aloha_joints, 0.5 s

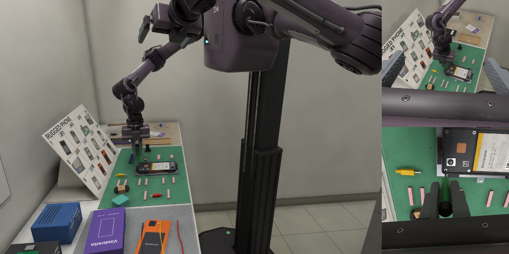R joints 51 30 -83 84 -71 -31 52, 420 -112 103, 0 0 -100, -100 10 0, 14. L joints -24 71 49 136 -63 43 -120, 352 174 557, 15 -88 -45, -99 -11 -13, 110. Torso joints 934. Base. Camera 504 862 562, -30 -89 -34, -95 32 0
[-0.412, 1.240, 0.863, 2.367, -1.097, 0.758, -2.086, 1.00, 0.892, 0.523, -1.453, 1.465, -1.235, -0.544, 0.909, 0.13, 0.934, 0.000, 0.000, 0.000]

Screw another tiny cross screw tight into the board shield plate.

[-0.411, 1.241, 0.863, 2.367, -1.096, 0.759, -2.084, 1.00, 0.740, 0.504, -1.234, 1.447, -1.314, -0.682, 1.898, 0.00, 0.934, 0.000, 0.000, 0.000]
